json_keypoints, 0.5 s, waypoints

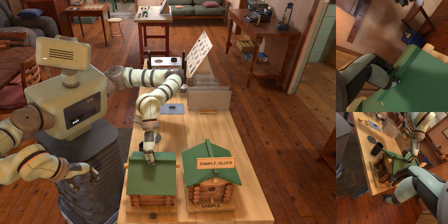R 467 -234 231, 0 0 -100, 27 96 0, 33, tips 13 17 104, 18 62 105, 3 62 105. L 547 -4 203, 14 8 -99, -60 80 -2, 11, tips 13 -28 104, 17 -51 105, 3 -51 105. Base. Camera 960 -430 836, -51 64 -58, 79 62 0
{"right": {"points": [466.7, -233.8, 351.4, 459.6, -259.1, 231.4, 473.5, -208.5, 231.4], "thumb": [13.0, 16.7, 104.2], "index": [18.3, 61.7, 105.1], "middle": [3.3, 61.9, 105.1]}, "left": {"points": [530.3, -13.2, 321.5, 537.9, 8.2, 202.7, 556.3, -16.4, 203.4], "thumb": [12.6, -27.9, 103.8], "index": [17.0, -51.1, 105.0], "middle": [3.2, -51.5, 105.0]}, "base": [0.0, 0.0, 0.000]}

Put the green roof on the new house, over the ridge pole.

{"right": {"points": [466.5, -233.9, 351.4, 459.4, -259.5, 231.4, 473.4, -208.6, 231.3], "thumb": [13.2, 17.0, 104.2], "index": [18.5, 60.9, 105.1], "middle": [3.3, 61.1, 105.1]}, "left": {"points": [525.0, -17.9, 317.7, 538.3, 1.5, 199.6, 550.3, -14.5, 200.1], "thumb": [13.3, -43.8, 97.9], "index": [16.7, -39.9, 101.0], "middle": [3.8, -46.6, 103.0]}, "base": [0.1, 0.2, 0.000]}
